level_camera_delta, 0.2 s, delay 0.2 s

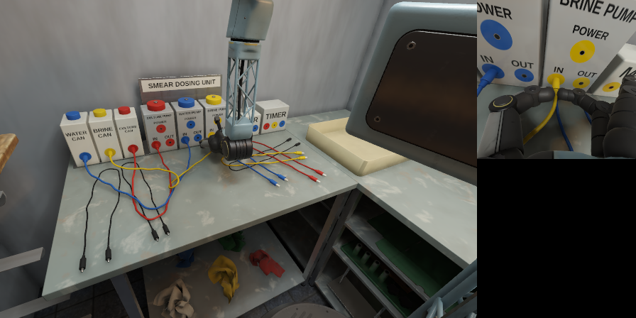R -74 485 861, -35 37 86, 89 -14 42, 3, tips 0 -15 157, 30 120 161, 0 11 159, -30 118 163. Camera 1332, 4 56 83, 100 -7 0

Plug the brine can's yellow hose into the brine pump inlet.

R501501502500500500498t500507498i500499501m500485494r500496503
